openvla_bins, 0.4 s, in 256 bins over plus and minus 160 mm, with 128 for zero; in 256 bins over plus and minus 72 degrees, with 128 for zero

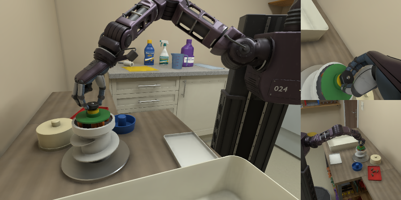R -160 9 430, -4 94 35, -74 21 -63, 25, tips 13 20 105, 21 58 105, 5 57 105, -8 34 50, -18 34 45. Base. Camera 1139, 4 -94 -34

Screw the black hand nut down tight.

129 128 127 126 184 148 34 128 128 128 128 128 128 128 128 128 128 129 127 128 129 127 128 128 128
